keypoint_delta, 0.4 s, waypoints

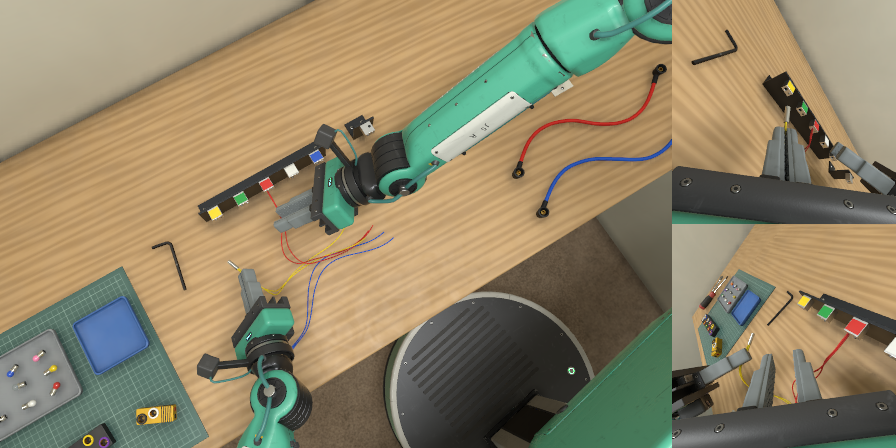R -76 820 192, -82 51 -25, 4 49 87, 21. L -135 843 97, -32 41 85, 48 -71 52, 1. Camera 931, 1 98 22, 100 -1 0

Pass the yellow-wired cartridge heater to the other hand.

R520500514504520518500501526 L479504529517539485514524489
